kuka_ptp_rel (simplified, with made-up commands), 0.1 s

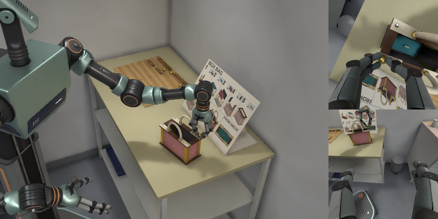R joints -21 46 137 70 -48 60, 413 -152 216, 50 71 -50, 82 -58 -1, 126, tips 0 -75 146, 12 74 147, -12 74 147. L joints 46 16 61 12 -108 -16, 619 378 141, 0 0 -100, -99 14 0, 10, tips 0 14 145, 12 -12 146, -12 -12 146. Torso joints 804. Base. Camera 942 -820 1251, -30 72 -62, 92 39 1

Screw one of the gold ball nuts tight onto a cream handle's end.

R: PTP_REL {A1 0.05, A2 -0.19, A3 -0.01, A4 -0.08, A5 -0.17, A6 -0.04}
L: PTP_REL {A1 0.08, A2 0.01, A3 -0.12, A4 0.08, A5 -0.12, A6 9.47}
L: GRIP(13.5)
L: SET_thumb({thumb_x 0.0, thumb_y 1.4, thumb_z 0.5})
L: SET_index({index_x 0.0, index_y -1.5, index_z 0.2})
L: SET_middle({middle_x 0.0, middle_y -1.3, middle_z 0.1})
